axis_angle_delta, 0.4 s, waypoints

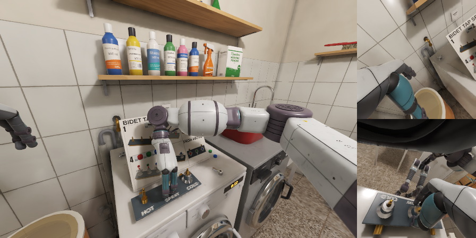R 591 -153 61, 0 2 -100, -97 24 1, 33, tips 22 31 153, 30 84 154, 6 85 154. L 643 223 261, 0 0 -100, -100 0 0, 119, tips 22 14 152, 30 -130 154, 6 -130 154. Base. Head -25 18. Camera 261 -40 431, 86 -40 -32, -42 -91 0

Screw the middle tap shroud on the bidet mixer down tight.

right position: 0.2 -0.1 0.2; rotation: -0.03 0.00 1.00 37.1; gripper: 3.2; thumb: 0.0 0.1 0.0; index: 0.0 -0.1 0.0; middle: 0.0 0.0 0.0
left position: -0.1 0.0 0.1; rotation: -0.66 -0.73 -0.18 0.1
